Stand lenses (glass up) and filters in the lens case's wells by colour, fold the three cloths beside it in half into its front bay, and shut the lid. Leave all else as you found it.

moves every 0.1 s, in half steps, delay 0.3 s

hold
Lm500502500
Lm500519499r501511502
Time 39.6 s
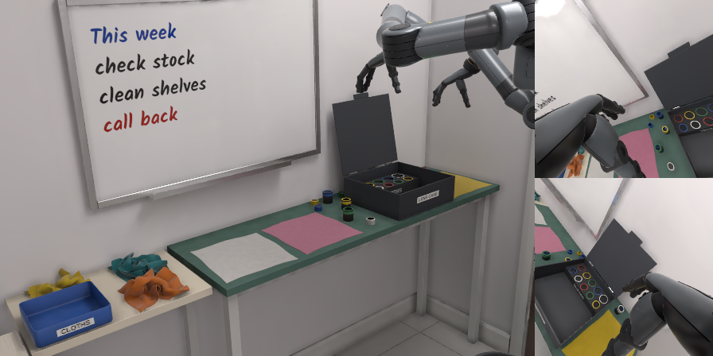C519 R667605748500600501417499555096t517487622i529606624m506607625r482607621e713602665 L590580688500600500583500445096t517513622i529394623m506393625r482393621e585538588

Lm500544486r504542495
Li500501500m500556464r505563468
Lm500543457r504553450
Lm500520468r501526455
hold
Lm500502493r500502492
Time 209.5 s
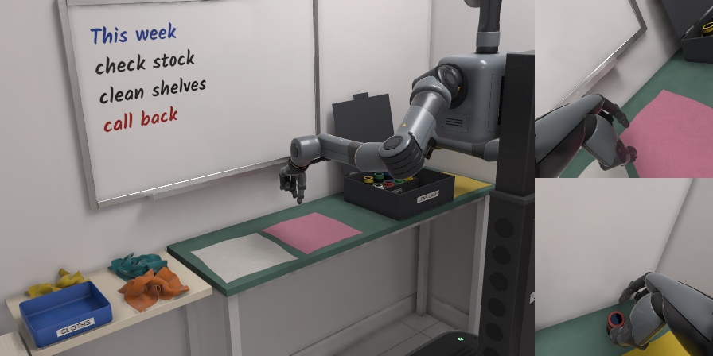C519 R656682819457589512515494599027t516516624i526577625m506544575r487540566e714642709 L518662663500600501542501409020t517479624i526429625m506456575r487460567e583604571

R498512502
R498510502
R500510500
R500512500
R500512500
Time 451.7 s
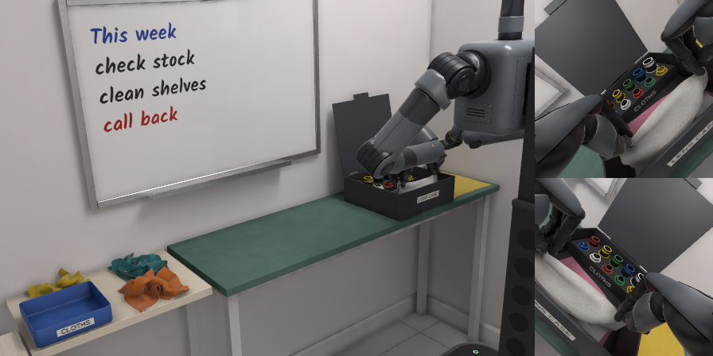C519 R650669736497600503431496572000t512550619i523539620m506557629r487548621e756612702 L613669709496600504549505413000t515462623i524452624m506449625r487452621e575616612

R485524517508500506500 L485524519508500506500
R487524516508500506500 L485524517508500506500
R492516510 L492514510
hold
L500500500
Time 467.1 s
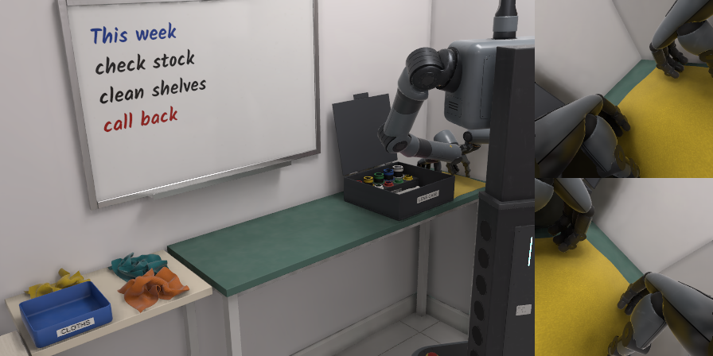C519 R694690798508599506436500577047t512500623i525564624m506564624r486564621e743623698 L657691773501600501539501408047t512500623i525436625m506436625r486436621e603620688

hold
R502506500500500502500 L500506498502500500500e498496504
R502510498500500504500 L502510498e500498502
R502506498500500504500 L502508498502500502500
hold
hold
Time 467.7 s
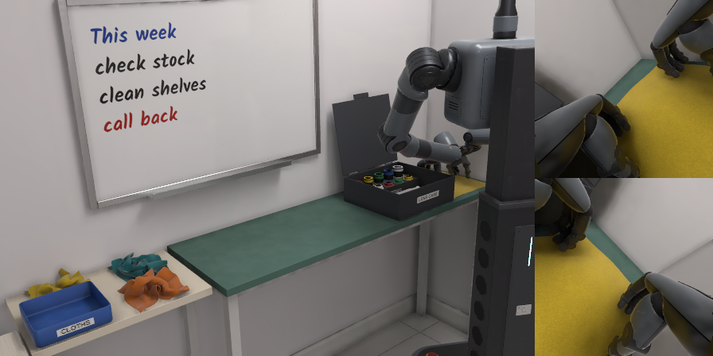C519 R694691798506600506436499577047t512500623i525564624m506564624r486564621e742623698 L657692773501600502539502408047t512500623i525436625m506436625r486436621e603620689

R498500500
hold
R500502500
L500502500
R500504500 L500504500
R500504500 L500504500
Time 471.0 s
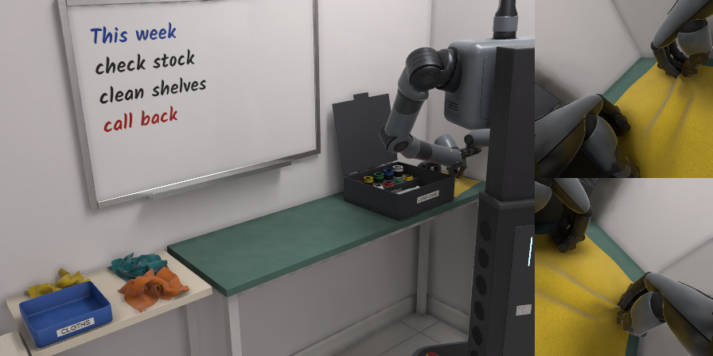C519 R695692798505600507436498577001t520547620i525563624m506564625r486564621e742623698 L657693773500600503539503408048t512500623i525436625m506436625r486436621e604620689

Rt499493501
Rt498488502 Lt502488500
R502504498t497483502 Lt505473501
Rt497480502 Lt505472501
Rt497481502 L500504500t504475500
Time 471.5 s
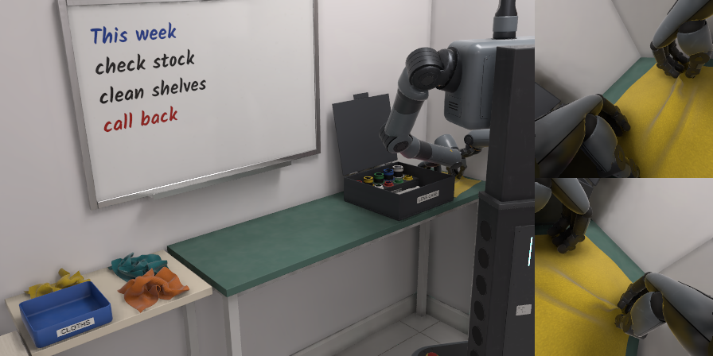C519 R694692798505600507436498577010t518537622i525563624m506564625r486564621e742623698 L657693773500600503539502408048t512500623i525436625m506436625r486436621e604620688

R504506500t498487502
Rt500498501
Rt501505501
R504508500 L496506504
hold
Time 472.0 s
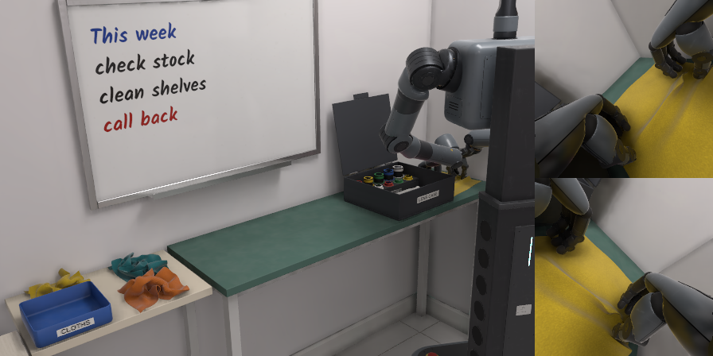C519 R694692798505600508436497577026t515521625i525564624m506564625r486564621e742623698 L658693772500600502538502408026t515479625i525436625m506436625r486436621e604620688

hold
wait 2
Rt501512498m500499500 Lt501496499i500501500m500502500r500501500
R502506502t501516498i500496500m500495500r500496500 Li500505500m500505500r500505500
L496504504m500506500
R498504504t501508498m500495500r500496500 Li500505500m500506500r500505500
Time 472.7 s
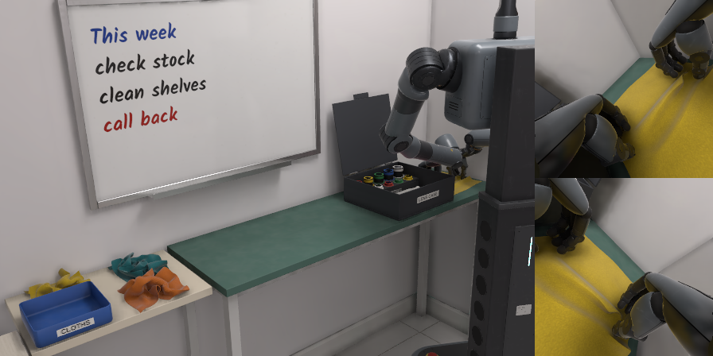C519 R695692798506600507436498577023t516525626i525564624m506564625r486564621e742623698 L658693772500600502538502408022t516474624i525437625m506436625r486436621e604620688

R498502504i500496500m500495500r500496500 Lt500499500i500505500m500506499r500505500
Rm500495500r500496500 Li500505500m500506499r500505500
Ri500496500m500495500r500496500 Li499505500m500506499r500506500
Ri500496500m500495500r500496500 Li499506500m500505500r501506500
Ri500496500m500495500r500496500 Li499506500m500505500r501506500
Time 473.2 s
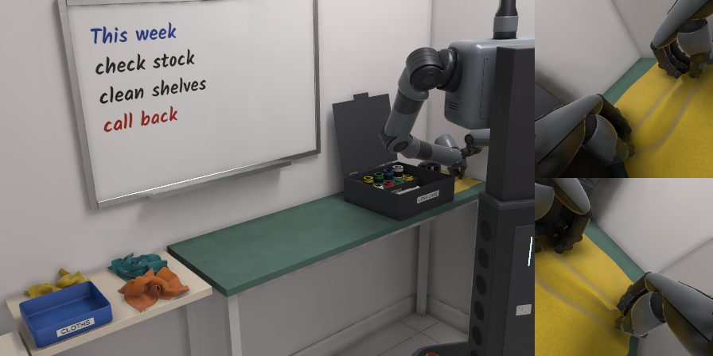C519 R695692798506600507436498577005t516535624i524558624m506555625r486557621e742623698 L657693773500600503539502408011t517472624i524445625m506445625r487444621e604620688

R500502502i500495500m500494500r500495500 Li499506499m500505500r500505500
Ri500495500r500495500 Lt500496499i500503499m500501499
R500504500i500495500r500495500 Lt502481495i499509497m500504498
Ri499494499r500496500 Lt503468488i499516492m500507496
Rt501512496i499494497m500495497 Lt505464483i499518490m500510495
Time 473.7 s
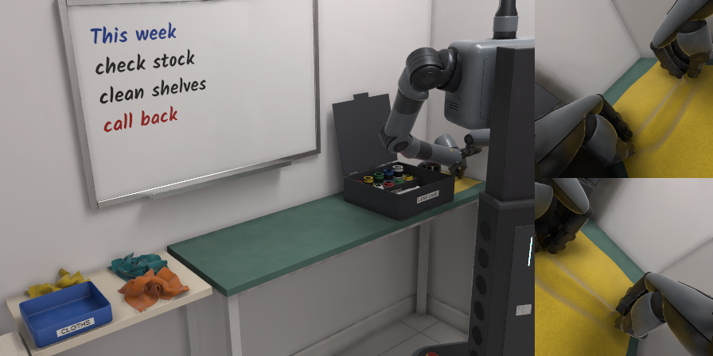C519 R694692798505600507436498577001t516534624i524553625m506550626r487552621e742623698 L657693772500600503539502408004t517472624i524452624m506451624r487452621e604620688

Rt503526490i499486493m500491495 L500502502t505468484i499518490
Rt505538482i498480489m500488493
Rt506537481 Lt505470485i498519490m500510495
Lt505470485
Rm500487492 L500504502m500511494
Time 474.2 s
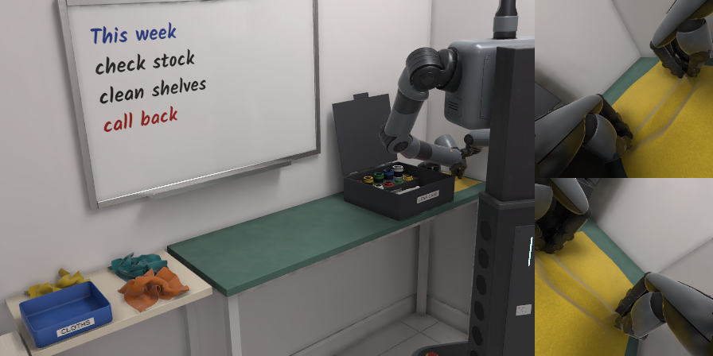C519 R694692798505600508436498577000t516536623i524551625m506549625r487548621e742623698 L657693772500600503539502408000t516461621i523454623m506451624r487452621e604620688

R502504500i498479489 Lt506469485m500512494
hold
hold
Ri498478489 L500502500
hold
Lt506470484
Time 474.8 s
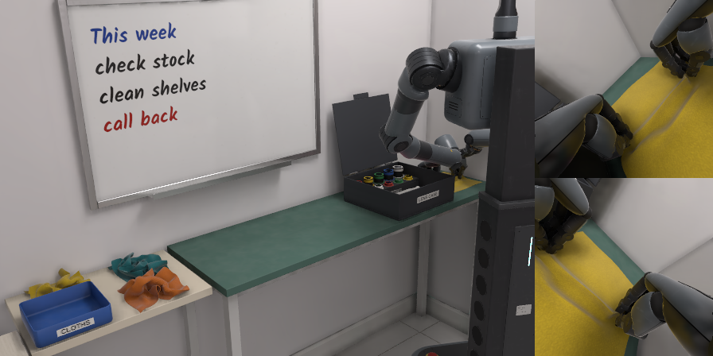C519 R694692798505600507436498577000t516537623i524552625m506550626r487548621e742623698 L657694773500600503539503408000t515459621i523453624m506455623r487452621e604620688

hold
Rt506536482 L500504500
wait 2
R500500500 L500500500
R502496500 L500498500
R502492500 L500492500
R500488500 L500486500
R500484500 L500484500
R500482500 L500484500
R500484502 L500484500
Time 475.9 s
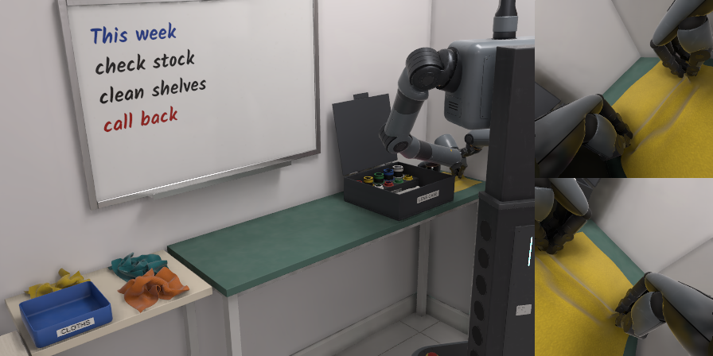C519 R695691798505600507436498577000t516537623i524552625m506550626r487548621e743623698 L657692773500600503539502408000t515459621i523453624m506455623r487452621e603620688

R500486502 L500486500
R500490500 L500492500
L500496500
hold
hold
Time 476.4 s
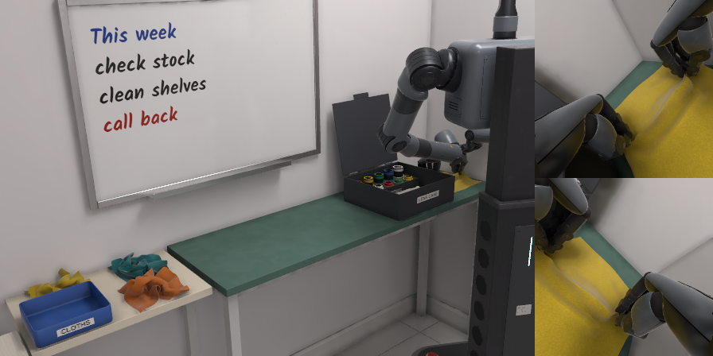C519 R695687798505600507436498577000t516537623i524552625m506550626r487548621e744623697 L657689773500600503539502408000t515459621i523453624m506455623r487452621e602620688

R500494500 L500492500
R500488500 L500484500
R500482500 L500480500
R500478500 L500478500
R500474500 L500474500
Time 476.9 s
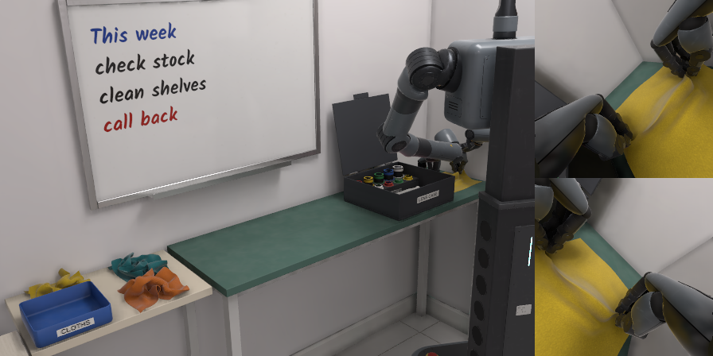C519 R695686798505600507436498577000t516537623i524552625m506550626r487548621e745623697 L657687773500600503539502408000t515459621i523453624m506455623r487452621e602620688

R500474500 L500472500
R500474500 L500472500
R500474500 L500474500e490494506
R500482500 L500484500
hold
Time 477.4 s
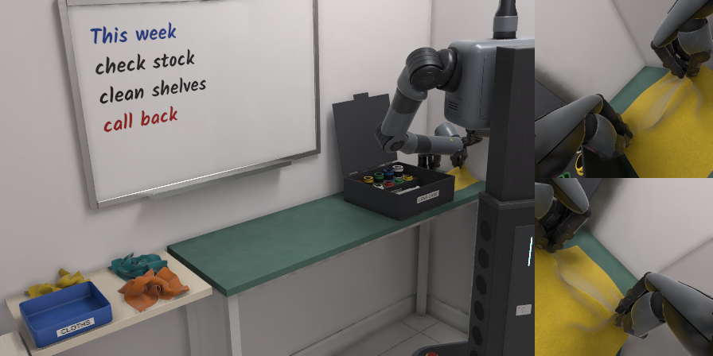C519 R695680798505600507436498577000t516537623i524552625m506550626r487548621e746622697 L657681773500600503539502408000t515459621i523453624m506455623r487452621e600619688

hold
hold
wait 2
R500492500e500490500 L500492500e498490500
R500476500e500476500 L500476500e498476500
R500460500e500464500 L500460500e498464498
